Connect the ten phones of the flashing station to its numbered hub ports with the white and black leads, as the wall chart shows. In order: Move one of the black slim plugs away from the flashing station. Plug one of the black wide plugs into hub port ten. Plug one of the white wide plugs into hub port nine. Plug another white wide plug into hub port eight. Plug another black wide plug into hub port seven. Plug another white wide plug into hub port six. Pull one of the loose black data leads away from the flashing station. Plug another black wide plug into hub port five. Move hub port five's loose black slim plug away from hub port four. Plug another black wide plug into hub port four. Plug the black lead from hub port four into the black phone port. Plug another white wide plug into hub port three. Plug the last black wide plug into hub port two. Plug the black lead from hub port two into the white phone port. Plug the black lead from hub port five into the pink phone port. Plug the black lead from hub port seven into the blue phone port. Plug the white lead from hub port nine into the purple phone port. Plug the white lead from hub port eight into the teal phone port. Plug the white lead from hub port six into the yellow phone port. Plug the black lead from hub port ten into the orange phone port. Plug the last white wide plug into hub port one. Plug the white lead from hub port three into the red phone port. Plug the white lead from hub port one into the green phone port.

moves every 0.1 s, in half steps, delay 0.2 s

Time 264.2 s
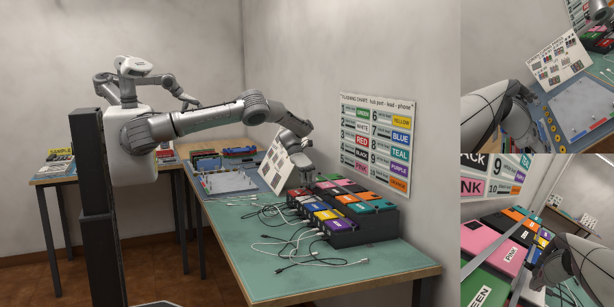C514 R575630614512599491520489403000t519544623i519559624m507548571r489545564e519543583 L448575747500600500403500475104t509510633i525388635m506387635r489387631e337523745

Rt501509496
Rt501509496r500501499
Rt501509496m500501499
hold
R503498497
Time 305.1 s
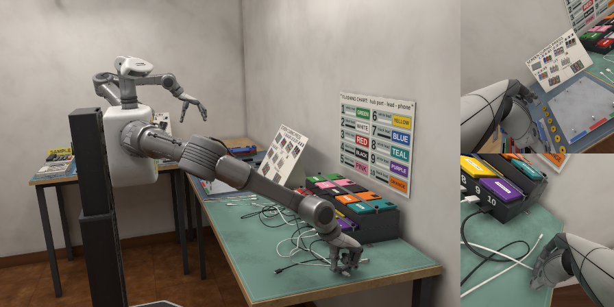C514 R576657503492600499596508528000t519545623i520558624m507549569r489547561e481561487 L448575747500600500403500475104t509510633i525388635m506387635r489387631e337523745

Rt499492499i499506499m500500506r500499507
Rt498490500i498509500m500498509r500498509
Rt498490500i497509501m500499508r500499507
Rt499495501i498504501
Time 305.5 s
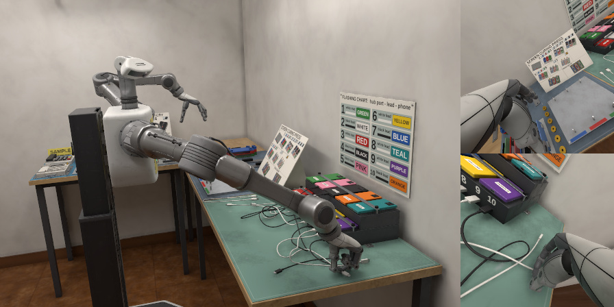C514 R576657503492600499596508528000t518543622i520559623m507548572r489545564e481561487 L448575747500600500403500475104t509510633i525388635m506387635r489387631e337523745

hold
hold
Ri500499500
hold
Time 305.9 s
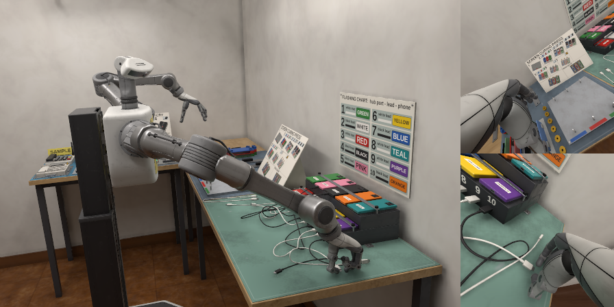C514 R576657503492600499596508528007t517534622i518567624m507547580r489544571e481561487 L448575747500600500403500475104t509510633i525388635m506387635r489387631e337523745

R498492500
R498484500
R494462499
R487432497
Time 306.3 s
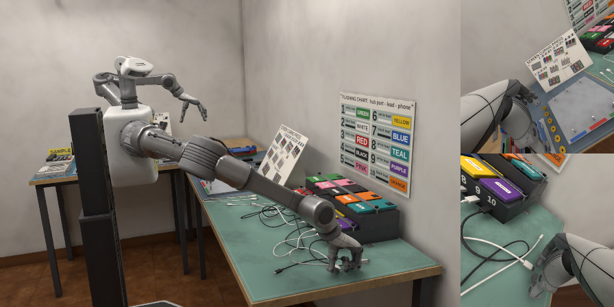C514 R576656503491600499596508528007t517534623i518567624m507547580r489544571e481561487 L448575747500600500403500475104t509510633i525388635m506387635r489387631e337523745

R474410494
R459404491
R455414492
R463438492
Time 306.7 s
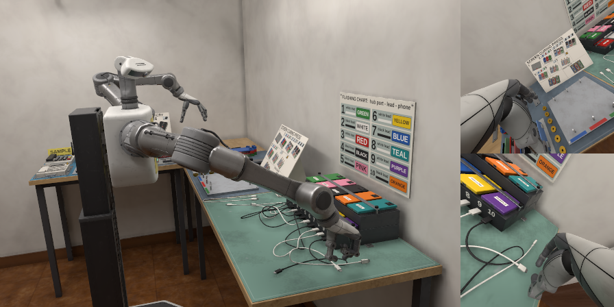C514 R574644502492600499596508528007t517534623i518567624m507547580r489544571e475553484 L448575747500600500403500475104t509510633i525388635m506387635r489387631e337523745

R481464496
hold
R498496500
hold
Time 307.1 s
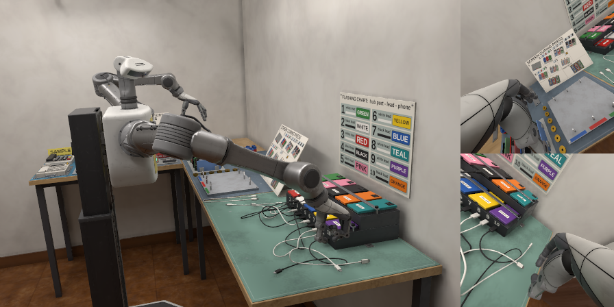C514 R567630501492600499596508528007t517534623i518567624m507547580r489544571e467545480 L448575747500600500403500475104t509510633i525388635m506387635r489387631e337523745

hold
hold
B501500500
B509497500
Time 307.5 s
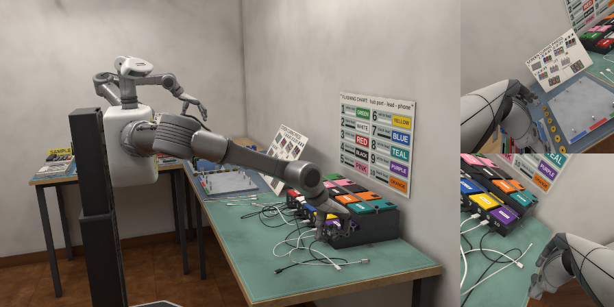C514 R567630501492600499596508528007t517534623i518567624m507547580r489544571e467544480 L448575747500600500403500475104t509510633i525388635m506387635r489387631e337523745

B522493500
B535489500
R510508500500500502500 B542487501
B541487501
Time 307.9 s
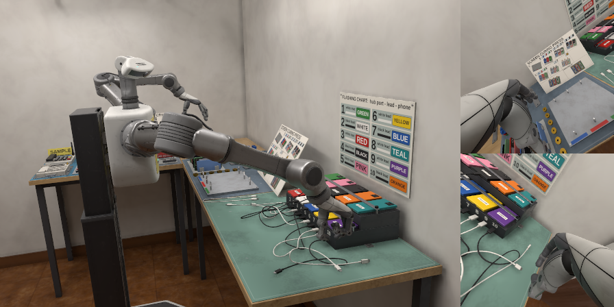C514 R570629500492600499596508528007t517534623i518567624m507547580r489544571e471545480 L451575747500600500403500475104t509510633i525388635m506387635r489387631e342523745

B532490500
R489492498 B517495500
hold
hold
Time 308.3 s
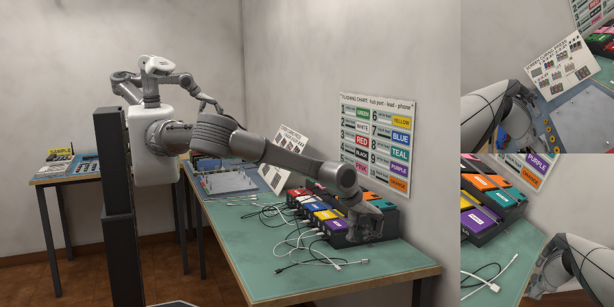C514 R589631500491600499595509528007t517534623i518567624m507547580r489544571e489545479 L470575746499600500403499475104t509510633i525388635m506387635r489387631e359523744

hold
hold
hold
hold
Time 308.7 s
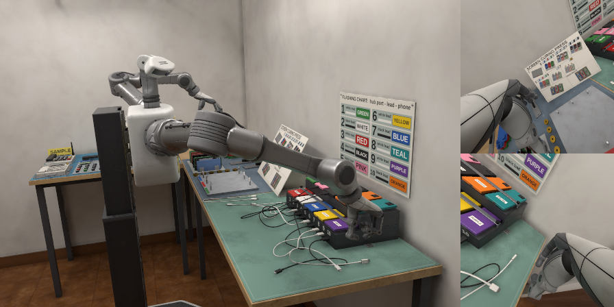C514 R589629499492600499596508528007t517534623i518567624m507547580r489544571e490544479 L469574746500600500403500475104t509510633i525388635m506387635r489387631e359523743

R494494499
hold
hold
hold
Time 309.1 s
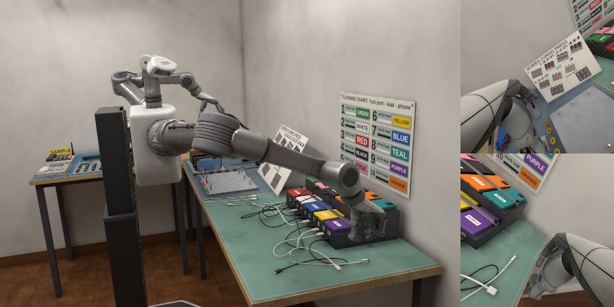C514 R590630500491600499595509528007t517534623i518567624m507547580r489544571e490544479 L471575746500600500403500475104t509510633i525388635m506387635r489387631e360523743

R502498500
R506496499499498494500
R514490497497496488500
R521486495494494483500
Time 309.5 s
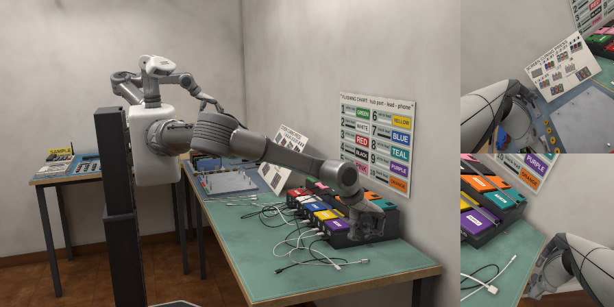C514 R590630500491600499595509528007t517534623i518567624m507547580r489544571e490545479 L471575746500600500403500475104t509510633i525388635m506387635r489387631e360523744

R532482495492490475500
R540476497493486469500
R544470502492480465500
R544464510491474461500e502500501
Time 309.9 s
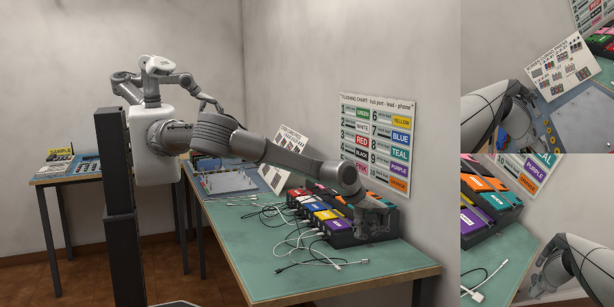C514 R595628499501600496595500532007t517534623i518567624m507547580r489544571e490545479 L471575746500600500403500475104t509510633i525388635m506387635r489387631e360523743

R540456523489468455500e502498501
R533452537489462453500
R523450552489452453500
R519444563484442450500
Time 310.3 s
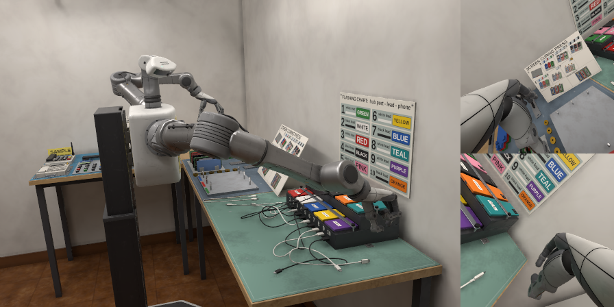C514 R607620501533594492582475551007t517534623i518567624m507547580r489544571e490545479 L471575746500600500403500475104t509510633i525388635m506387635r489387631e360524744

R517436574474436449500
R513438579463432449500e520512508
R499448582459428450500e527516510
R481470587457422457500e526512512
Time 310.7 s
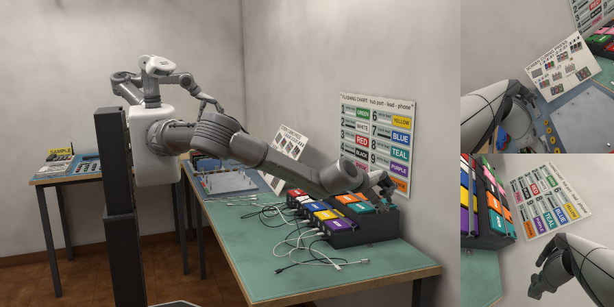C514 R613607514566575501543462582007t517534623i518567624m507547580r489544571e491545479 L471575746500600500403500475104t509510633i525388635m506387635r489387631e360524744

R464490593456418463500e533512517
R447514597457414473500
R430534588455412482500
R421550568450414489500
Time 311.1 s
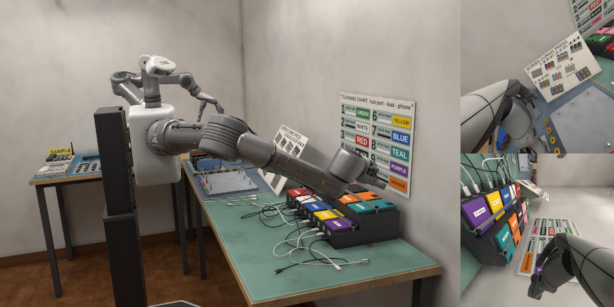C514 R611599534581553523480488597007t517534623i518567624m507547580r489544571e496547482 L471575746500600500403500475104t509510633i525388635m506387635r489387631e360523744

R420560537448416498500
R423564506446422505500
R429562478443430509500
R438554455440436514500
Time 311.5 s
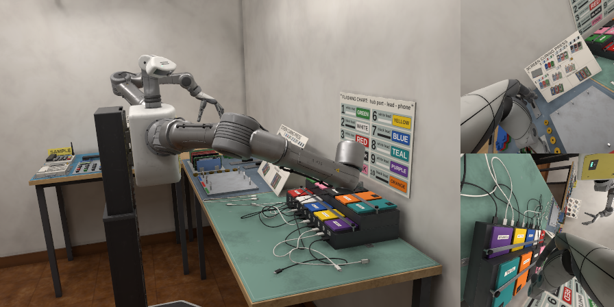C514 R596608549567557548432520571007t517534623i518567624m507547580r489544571e504547487 L471575746500600500403500475104t509510633i525388635m506387635r489387631e360524743

R450540436439444519500e541496535
R462526425439454521500e539498534
R473512420443462520500
R481498420444468517500
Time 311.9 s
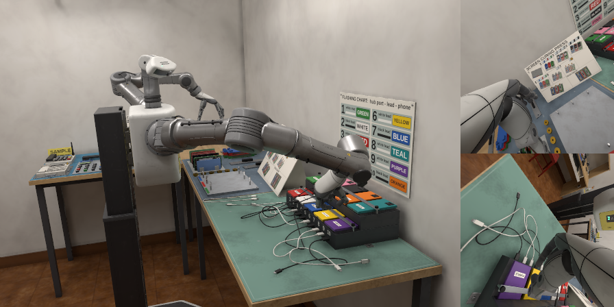C514 R581621543537581546407534517007t517534623i518567624m507547580r489544571e511546493 L471575746500600500403500475104t509510633i525388635m506387635r489387631e360523743

R488488425448476516500
R493480434454482515500
R495476446462486513500e520498522
R498476455469490509500
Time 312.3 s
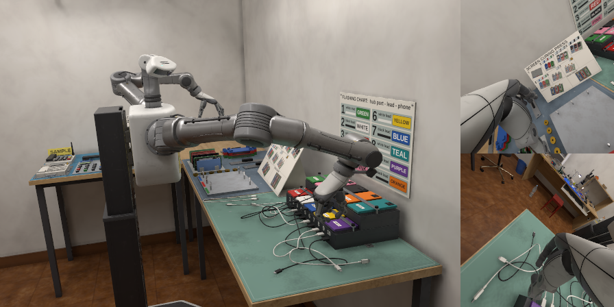C514 R574624522515598513404518477007t517534623i518567624m507547580r489544571e516543498 L471575746500600500403500475104t509510633i525388635m506387635r489387631e360523743

R498482467475494506500
R500486482482496504500
R500492492
hold
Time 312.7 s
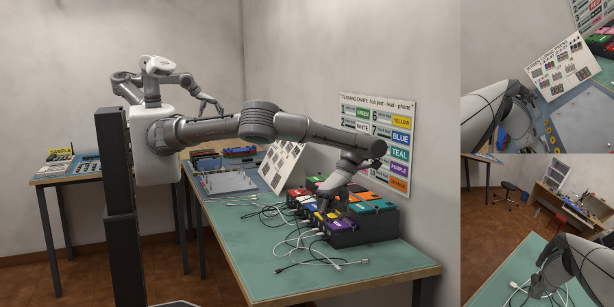C514 R574619511508599491406505466007t517534623i518567624m507547580r489544571e519542501 L471575746500600500403500475104t509510633i525388635m506387635r489387631e360523743

hold
hold
R498512500
R498530500
R498558499
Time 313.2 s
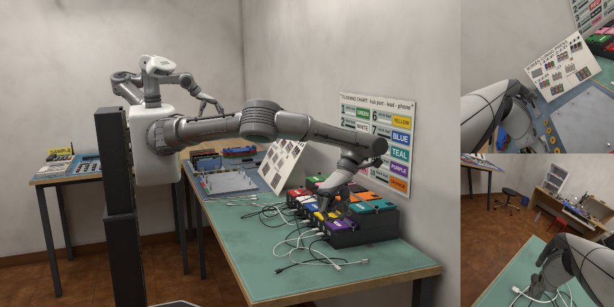C514 R574618509507599488406502465007t517534623i518567624m507547580r489544571e519541502 L471575746500600500403500475104t509510633i525388635m506387635r489387631e360523743

R498582499
R498592499500500498500
R498590500
R498566499
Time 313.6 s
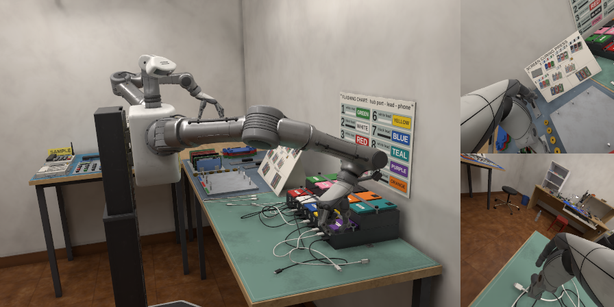C514 R574631509507599488406502466007t517534623i518567624m507547580r489544571e522547503 L471575746500600500403500475104t509510633i525388635m506387635r489387631e360523743

R496540501
R496514499
R498502500
hold
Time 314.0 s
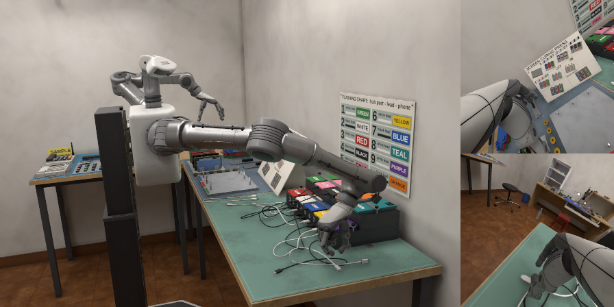C514 R574646509507599488406502466007t517534623i518567624m507547580r489544571e524555505 L471575746500600500403500475104t509510633i525388635m506387635r489387631e360523743

hold
R498498500
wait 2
R492500516498498500500
R487504532498496500500
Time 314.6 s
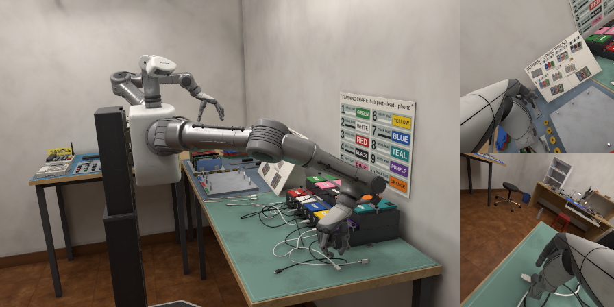C514 R574646509508599488406503466007t517534623i518567624m507547580r489544571e524556505 L471575746500600500403500475104t509510633i525388635m506387635r489387631e360523743

R484504539500494500500
R486502536
R489500523
hold
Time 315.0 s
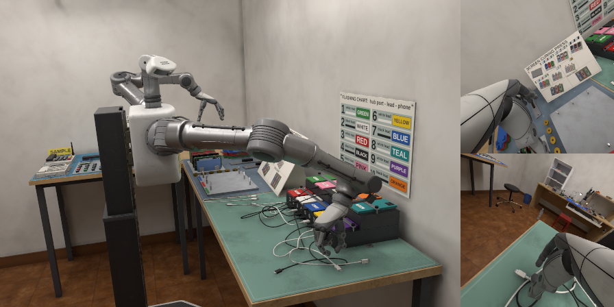C514 R572647515508599487407503463007t517534623i518567624m507547580r489544571e525555506 L471575746500600500403500475104t509510633i525388635m506387635r489387631e360523743

hold
R500500498500498500500
hold
R498498500
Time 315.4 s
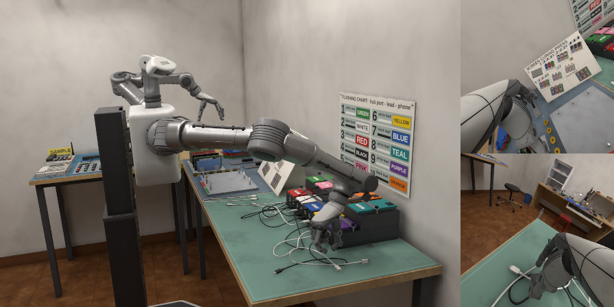C514 R571647518508599487407503462007t517534623i518567624m507547580r489544571e525555506 L471575746500600500403500475104t509510633i525388635m506387635r489387631e360523743

hold
hold
R501504494501508498500
R504510489503518495500
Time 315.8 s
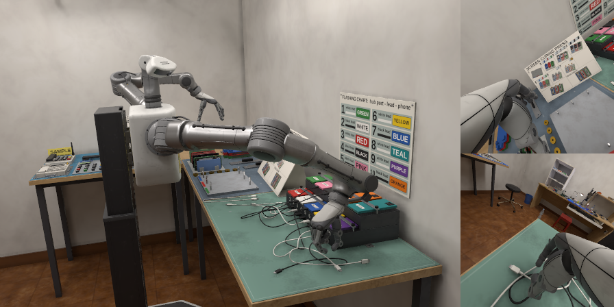C514 R571647518508599487408502462007t517534623i518567624m507547580r489544571e525555506 L471575746500600500403500475104t509510633i525388635m506387635r489387631e360523743

R506518482503530493500
R509524477504538489500
R508532482502532491500
R503534487501518494500
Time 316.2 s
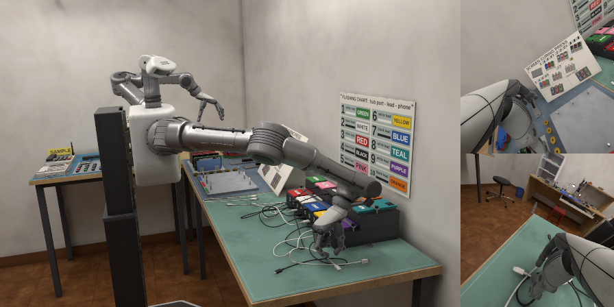C514 R572650516509599487404506474007t517534623i518567624m507547580r489544571e525558506 L471575746500600500403500475104t509510633i525388635m506387635r489387631e360523743

R501526496501508496500
R498514500
R498506500
Rt500500499
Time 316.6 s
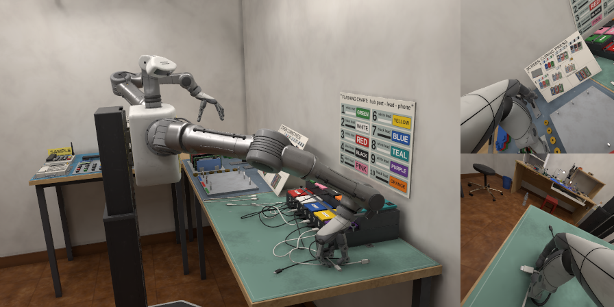C514 R574657513512598487401510491006t517534623i518567624m507547580r489544571e524563505 L471575746500600500403500475104t509510633i525388635m506387635r489387631e360523743

Ri500501500
hold
R498502500t500501500
Ri500500501
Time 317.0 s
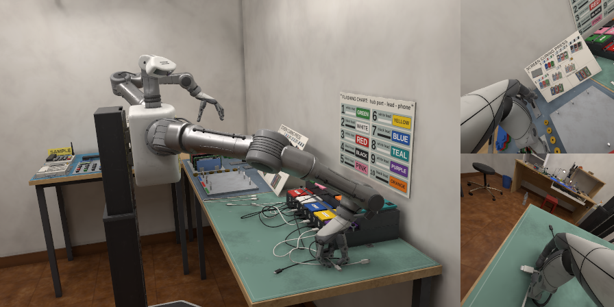C514 R574657513512598487401511491006t517534622i518566623m507547580r489544571e524563505 L471575746500600500403500475104t509510633i525388635m506387635r489387631e360523743

Rt500504501i500497501
Ri500496501
Rt501504500
Rt500501500i500495500
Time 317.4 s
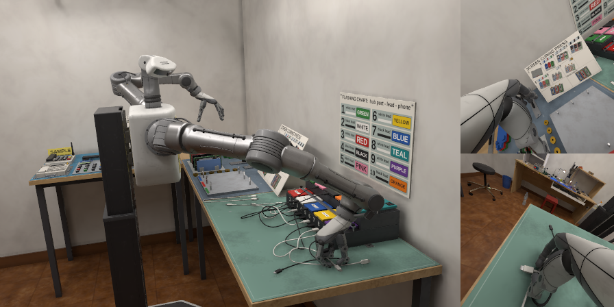C514 R574657513512598487401511491005t517535622i519565623m507547580r489544571e524563505 L471575746500600500403500475104t509510633i525388635m506387635r489387631e360523743

Ri500495500
Ri501495500
Ri501495500
Ri501495500
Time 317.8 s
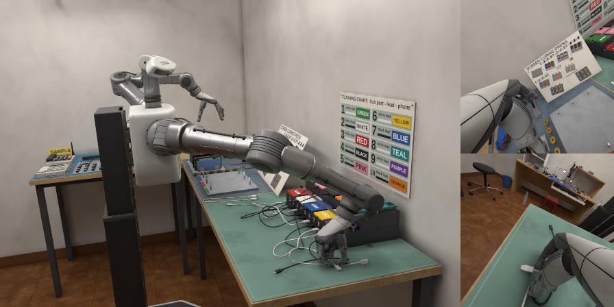C514 R574657513512598487401511491001t517536622i519560624m507547580r489544571e524563505 L471575746500600500403500475104t509510633i525388635m506387635r489387631e360523743

Ri500495499
Ri500498499
Rt500504499i500497498m500500499r500500499
Rt501506498i501496497m500500497r500500497
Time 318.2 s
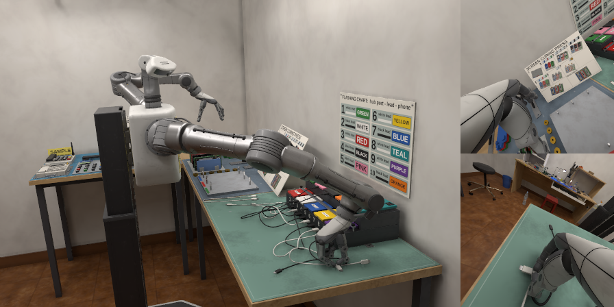C514 R574657513512598487401511491000t517536622i520555624m507547580r489544571e524563505 L471575746500600500403500475104t509510633i525388635m506387635r489387631e360523743

Ri501496498m500500496
Rr500500497
Rm500500497r500500497
R496498499t500505499m500500497r500500497
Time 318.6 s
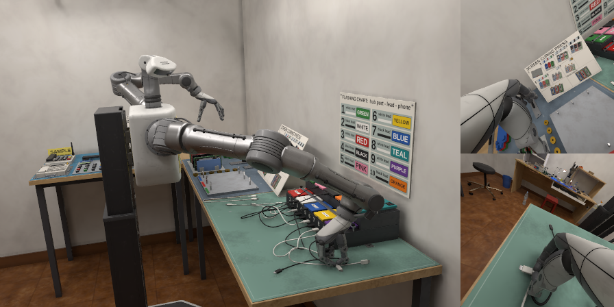C514 R574657513512598487401511491000t518537621i520553623m507547577r489544569e524563505 L471575746500600500403500475104t509510633i525388635m506387635r489387631e360523743

R496492499t500505499r500501497
R498482499t500505499m500501498
R498468500i500496498
R498454500t500504499i500497498m500501498r500500499e498470499
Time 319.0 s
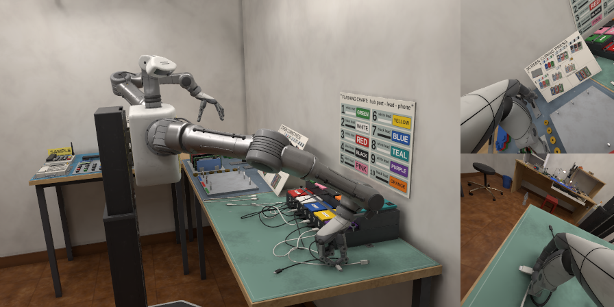C514 R573657513512598487401511491000t518538622i520553623m507547574r489544565e524563505 L471575746500600500403500475104t509510633i525388635m506387635r489387631e360523743

R497434503500496500500i500497499
R494422508500488500500
R483438523500464502500t500504499
R472462539499438502500t500505499i501496497
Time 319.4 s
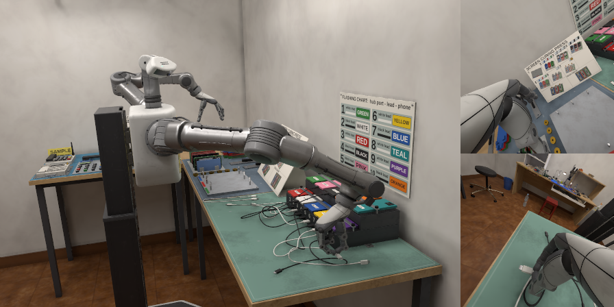C514 R573645513513598487401511488000t518539622i520553623m507548572r489545564e523556503 L471575746500600500403500475104t509510633i525388635m506387635r489387631e360524743

R468480549499424502500t500506499i501495497m500500499r500501499
R468488549499420502500t500506498i501494496m500500498r500501498
R466492549499420502500t500507498i501493496m500500497r500501498
R466494549498420500500t501508497i502492495r500501498e494474499
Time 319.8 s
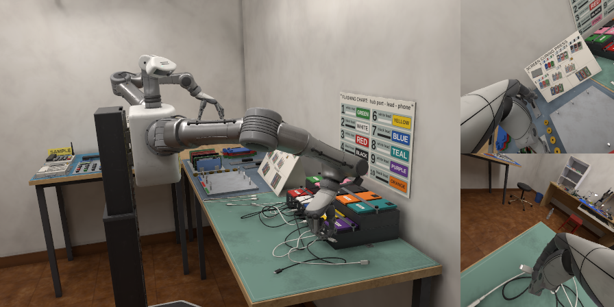C514 R568638522516598494417510445000t518539622i520554623m507548571r489545563e520547501 L471575746500600500403500475104t509510633i525388635m506387635r489387631e360524743

R468494549500420500500t501508497m500500498e494474499
R469494551500420502500t501508497
R469494551499422502500t500507497
R477498549498426500500
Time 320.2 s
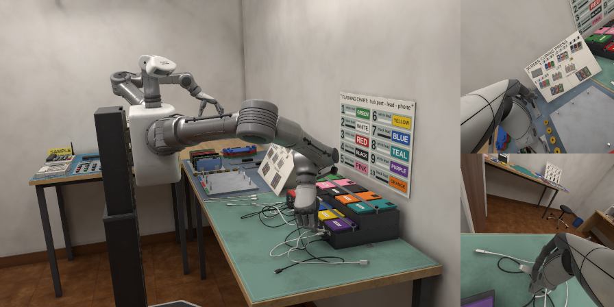C514 R561637533517598504464510407000t518540622i522553623m507548568r489547561e517541500 L471575746500600500403500475104t509510633i525388635m506387635r489387631e360523743

R506510542500442500500
R535524535500460500500
R542526523500480500500
R534520513
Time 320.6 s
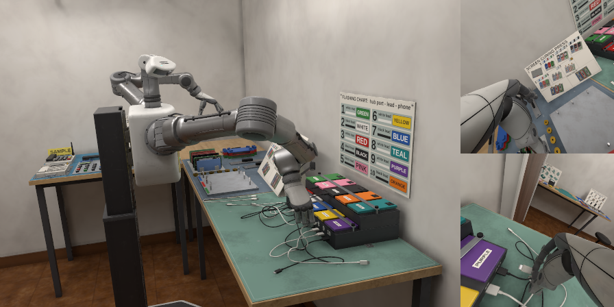C514 R560638544513599510513508401000t518540622i522553623m507548568r489547561e517540500 L470575746500600500403500475104t509510633i525388635m506387635r489387631e360523743

R515510505
hold
R497498497
hold
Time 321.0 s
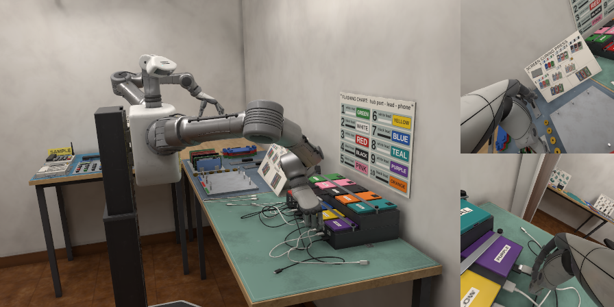C514 R566642546512599511518508402000t518540622i522553623m507548568r489547561e521542504 L471575746500600500403500475104t509510633i525388635m506387635r489387631e360523743

hold
hold
hold
hold
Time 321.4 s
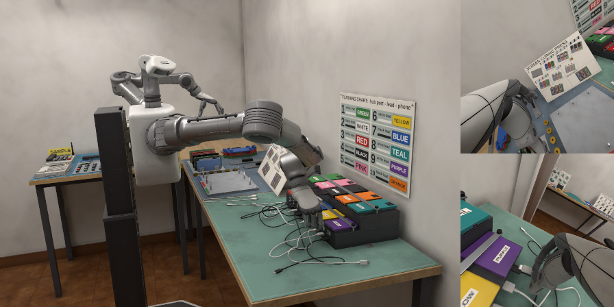C514 R566642546513599511518508402000t518540622i522553623m507548568r489547561e521542504 L471575746500600500403500475104t509510633i525388635m506387635r489387631e360523743

hold
R500500498
R500500498
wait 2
R503498497505504505500
R507498496509510510500
R509498496509512512500
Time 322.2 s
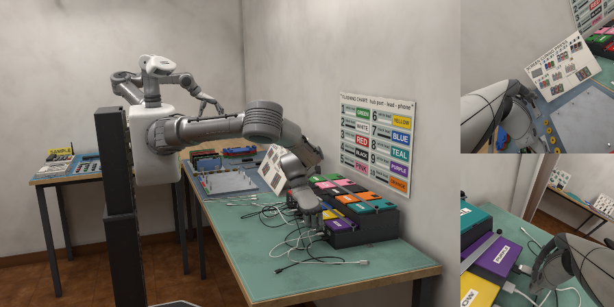C514 R566642546513599511518508402000t518540622i522553623m507548568r489547561e521542504 L471575746500600500403500475104t509510633i525388635m506387635r489387631e360523743

R509500496509512510500
R508500498506508507500
R506498501
R506498501
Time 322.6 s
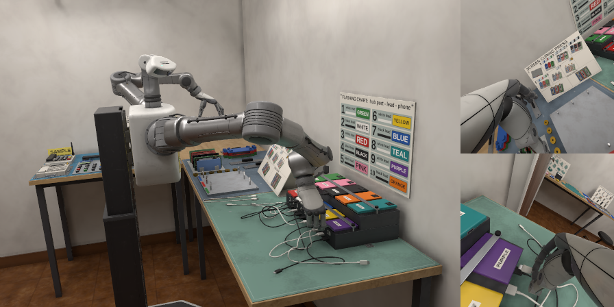C514 R568642546506599516509516402000t518540622i522553623m507548568r489547561e521543503 L471575746500600500403500475104t509510633i525388635m506387635r489387631e360523743

R506498501
R507498503
R509498502e506496509
hold
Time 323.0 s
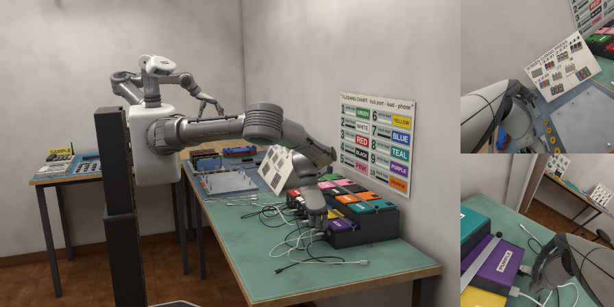C514 R569642546504598517508517402000t518540622i522553623m507548568r489547561e522544504 L471575746500600500403500475104t509510633i525388635m506387635r489387631e360523743

hold
hold
hold
hold
R498498500
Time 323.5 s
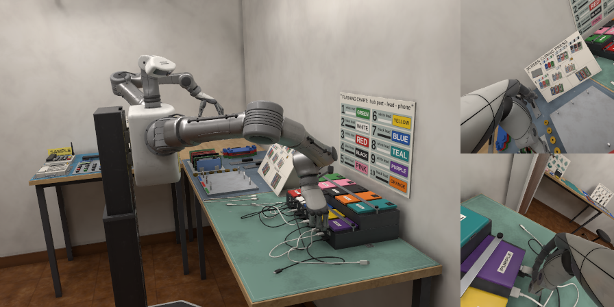C514 R570642546504598517508516402000t518539622i522553623m507548568r489547561e522543505 L471575746500600500403500475104t509510633i525388635m506387635r489387631e360523744

R492498500
R487500499
R487500497
hold
hold
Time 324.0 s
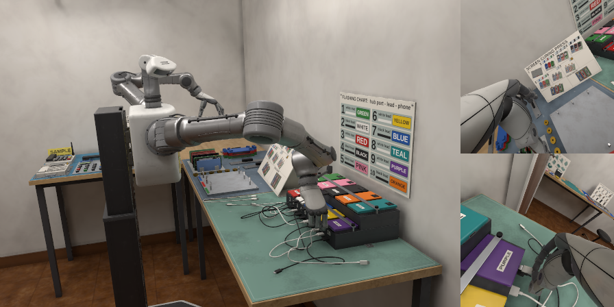C514 R569642546505598517508517402000t518539622i522553623m507548568r489547561e522543504 L471575746500600500403500475104t509510633i525388635m506387635r489387631e360523744

hold
R498498500
hold
hold
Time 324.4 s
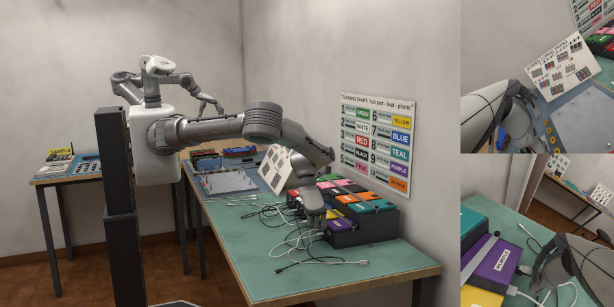C514 R568642545505598517508517402000t518539622i522553623m507548568r489547561e521543504 L471575746500600500403500475104t509510633i525388635m506387635r489387631e360523743

hold
R498498500492498494500
R497498503482498486500
R497498505477498483500
R499496504480496484500
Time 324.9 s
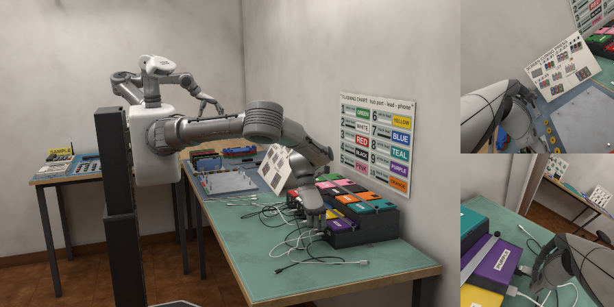C514 R568642545508599513509512401000t518539622i522553623m507548568r489547561e522543504 L471575746500600500403500475104t509510633i525388635m506387635r489387631e360523743

R502496501488498491500
R502498501
R506500501
R506500501
